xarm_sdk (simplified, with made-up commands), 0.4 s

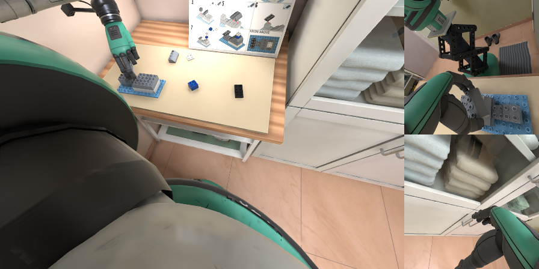R 527 -359 115, -1 0 -100, 99 -17 -1, 96, tips 15 -12 123, 21 106 124, 4 106 125, -13 107 122, -28 104 102. L 323 542 105, -1 2 -100, 60 80 2, 57, tips 15 -12 124, 23 -84 125, 6 -84 125, -10 -43 56, -22 -42 51. Base. Camera 112 39 465, 32 30 -90, 56 -82 -8
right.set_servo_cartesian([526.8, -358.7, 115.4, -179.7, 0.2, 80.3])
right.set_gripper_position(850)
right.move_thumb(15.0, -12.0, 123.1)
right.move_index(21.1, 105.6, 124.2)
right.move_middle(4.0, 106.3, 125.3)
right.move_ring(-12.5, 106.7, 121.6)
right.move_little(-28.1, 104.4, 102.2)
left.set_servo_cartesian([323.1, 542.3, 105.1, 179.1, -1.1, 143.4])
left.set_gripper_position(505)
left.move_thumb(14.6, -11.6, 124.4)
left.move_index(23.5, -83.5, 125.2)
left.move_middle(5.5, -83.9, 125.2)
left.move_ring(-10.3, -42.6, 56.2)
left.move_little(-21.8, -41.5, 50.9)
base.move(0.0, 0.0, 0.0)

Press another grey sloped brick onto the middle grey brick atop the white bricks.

right.set_servo_cartesian([526.8, -358.8, 115.3, -179.7, 0.2, 80.3])
right.move_thumb(14.9, -12.0, 123.1)
left.set_servo_cartesian([331.5, 528.8, 105.1, 179.2, -0.9, 125.4])
left.set_gripper_position(373)
left.move_thumb(17.9, -54.5, 111.5)
left.move_index(21.8, -59.6, 121.2)
left.move_middle(5.2, -61.7, 120.0)
left.move_ring(-10.6, -42.1, 55.9)
left.move_little(-21.4, -41.5, 50.8)
base.move(0.0, -0.1, 0.0)
